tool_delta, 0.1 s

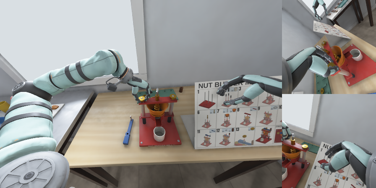R 247 217 224, -46 86 23, 15 -18 97, 26, tips 13 20 105, 20 59 105, 6 59 105. L -18 280 315, 0 100 -1, -99 0 -15, 18, tips 22 -23 103, 19 -51 105, 3 -57 105. Base. Head 28 29. Camera 1325, -6 63 78, 100 9 0

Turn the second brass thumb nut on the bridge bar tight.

R500501500500500500499t500500500m500499500 L498501500500500500515t491508501i499488500m500495500 B500500500 E500500
